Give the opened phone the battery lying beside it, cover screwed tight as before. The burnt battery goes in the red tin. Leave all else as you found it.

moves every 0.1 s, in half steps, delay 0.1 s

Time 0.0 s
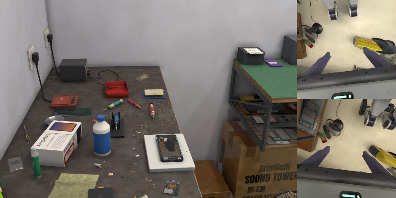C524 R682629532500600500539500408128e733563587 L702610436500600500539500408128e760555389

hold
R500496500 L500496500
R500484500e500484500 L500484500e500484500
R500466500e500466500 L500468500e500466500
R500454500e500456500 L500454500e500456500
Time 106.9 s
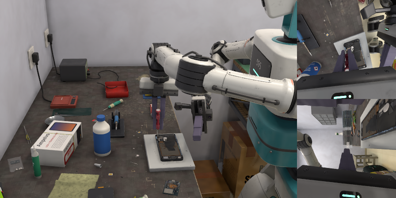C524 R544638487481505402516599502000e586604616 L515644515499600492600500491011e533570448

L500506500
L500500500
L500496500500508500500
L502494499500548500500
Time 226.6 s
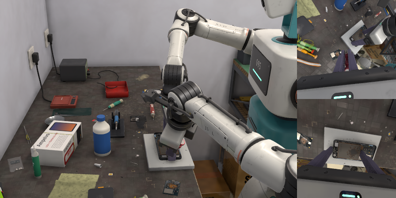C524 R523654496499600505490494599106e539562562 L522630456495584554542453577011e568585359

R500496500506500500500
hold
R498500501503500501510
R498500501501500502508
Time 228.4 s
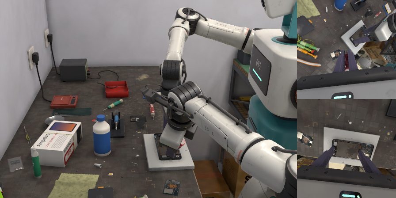C524 R523652498500600499490501600094e540562568 L522630456495584554542453577011e568585359

hold
R500500500
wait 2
R500502500498500501500
R500504500
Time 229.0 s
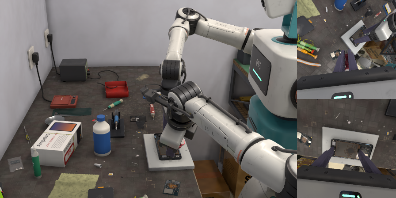C524 R523653499500600499490501600094e540562569 L522630456495584554542453577011e568585359

R500506500
R500508500
hold
hold
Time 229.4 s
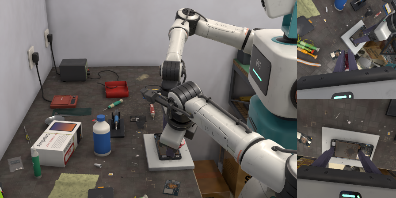C524 R523654499500600498490502600094e540563569 L522630456495584554542453577011e568585359

R500500500500500500489
hold
hold
hold
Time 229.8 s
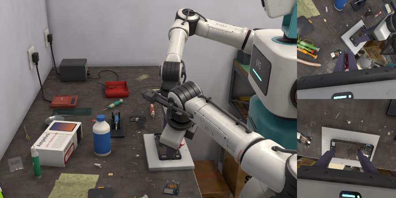C524 R523654499500600498490502600085e540563569 L522630456495584554542453577011e568585359

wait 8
R500498500
R500496500
R500494500
R500494500
hold
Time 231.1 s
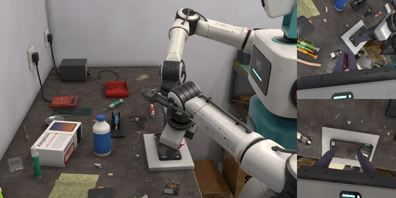C524 R523653499500600498490502600083e540562569 L522630456495584554542453577011e568585359

hold
R499500498500500500511
R499500496
hold
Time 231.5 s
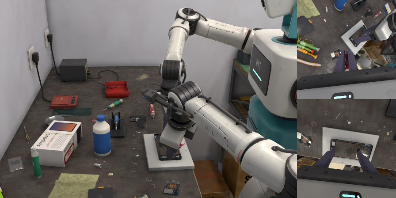C524 R523653498500600498490502600083e540562569 L522630456495584554542453577011e568585359

hold
R500504500
R500508500
hold
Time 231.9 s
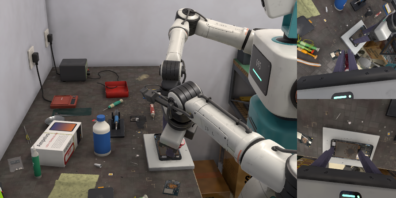C524 R523653498500600498490502600094e540562569 L522630456495584554542453577011e568585359

R500504500
hold
R500502500
hold
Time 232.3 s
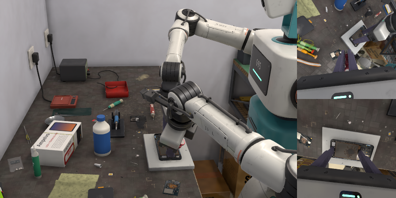C524 R523654498500600498490502600093e540563569 L522630456495584554542453577011e568585359

hold
hold
R500500500500500500487
hold
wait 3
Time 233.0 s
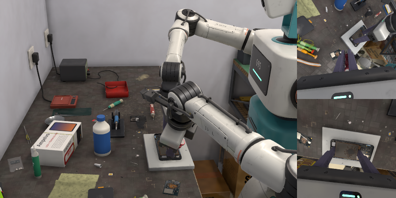C524 R523654498500600498490502600085e540563569 L522630456495584554542453577011e568585359

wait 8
R500498500
R500496500
hold
R500496500
R500496500
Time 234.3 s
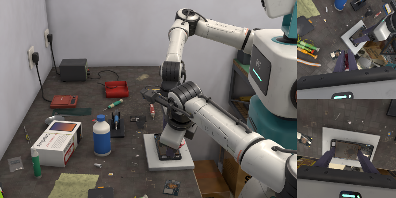C524 R523654498500600498490502600085e540563569 L522630456495584554542453577011e568585359

R500494500
R500492500
R500490500
R500490500
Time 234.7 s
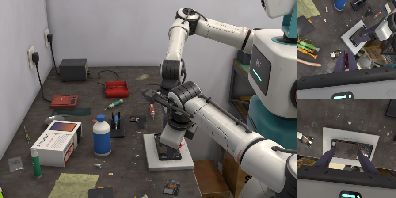C524 R523652498500600498490502600085e540562569 L522630456495584554542453577011e568585359

hold
hold
hold
R500494500
R499488503
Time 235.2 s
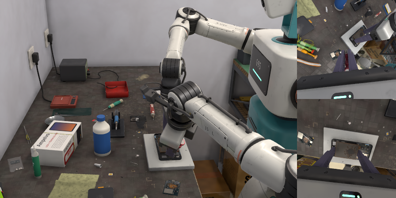C524 R523651498500600498490502600085e540562569 L522630456495584554542453577011e568585359

R494482517
R487476533
R480474553
R475476571
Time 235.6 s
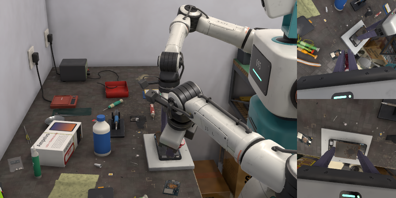C524 R521647503500600498490502599085e542560573 L522630456495584554542453577011e568585359

R470480586
R465484594503500503500
R461490602502500506500
R461496606500498506500e545502564
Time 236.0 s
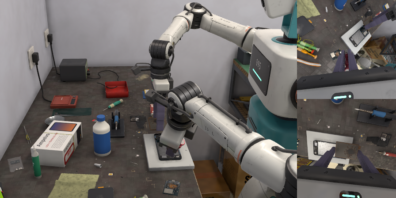C524 R514643523498600498490502599085e549560587 L522630456495584554542453577011e569585359

R459500607501498508500
R457500608504498509500
R458500610503500507500
R456500610501500508500
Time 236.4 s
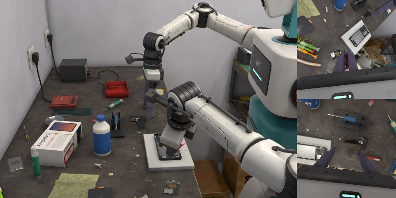C524 R504642547493600499489500599085e559562600 L522630456495584554542453577011e569584359

R458500610502498510500
R458500610502498510500
R458498610502500510500e531508524
R456498610502500510500
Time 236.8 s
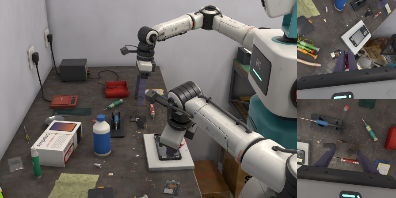C524 R495643572486599499488500599085e568566609 L522630456495584554542453577011e569584359

R456498610502498510500
R458500610503498507500
R459502607503498507500
R459502603501498508500
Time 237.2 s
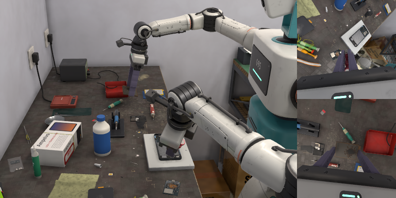C524 R485643597480598499487498599085e572568612 L522630456495584554542453577011e568585359

R465502594501500508500
R468504582502500506500
R469506573
R473508567
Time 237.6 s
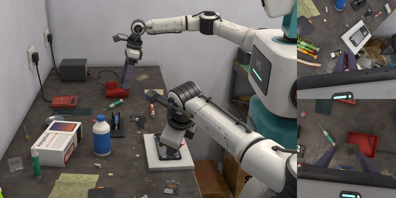C524 R478643617476597499486497599085e569572611 L522630456495584554542453577011e568585359

R478508558
R482506551
R486504536
R491502521
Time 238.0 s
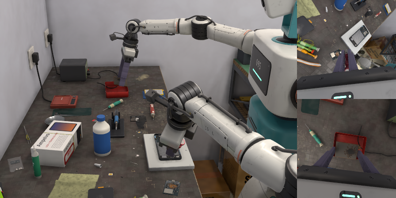C524 R473645629476597499486497599085e561575605 L522630456495584554542453577011e568585359

R496500510
R499500503
hold
hold
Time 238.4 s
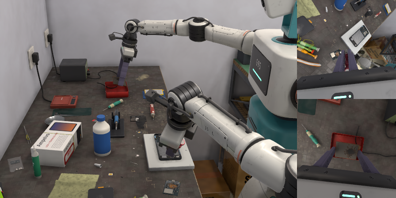C524 R472646631476597500486497599085e558577602 L522630456495584554542453577011e568585359

R500508500
R497520499
R497532499498500501500
R499538498
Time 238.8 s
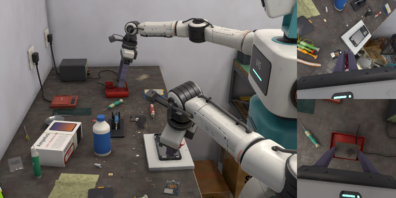C524 R472649631476597500486497599085e557578602 L522630456495584554542453577011e568585359

R500534500
R500526500
R500516500
R500508500
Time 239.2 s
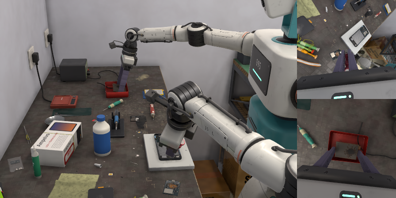C524 R472656631476597499486497599085e557581601 L522630456495584554542453577011e568585359

R500504500
R500506500
R500508500
R500510500
hold
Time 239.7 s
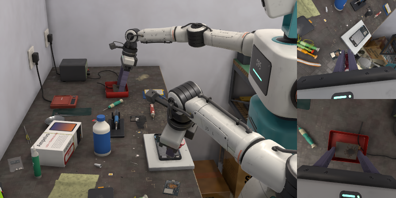C524 R472656631475597499486498599085e556582601 L522630456495584554542453577011e568585359

hold
hold
R500508500502500499508
hold
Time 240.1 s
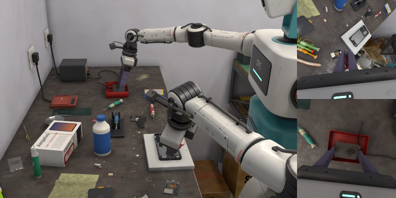C524 R472656631475597499486498599085e556582600 L522630456495584554542453577011e568585359

R500510500
hold
hold
hold
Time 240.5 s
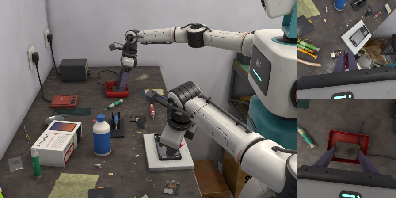C524 R472657631476597499486497599086e556583600 L522630456495584554542453577011e568585359

R501504502500500500510
R501504502500500500507
hold
hold
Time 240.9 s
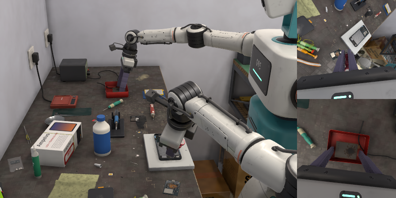C524 R472658631476597499486498599096e556583600 L522630456495584554542453577011e568585359

hold
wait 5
R498492501
R498482501
R500468500500502500500
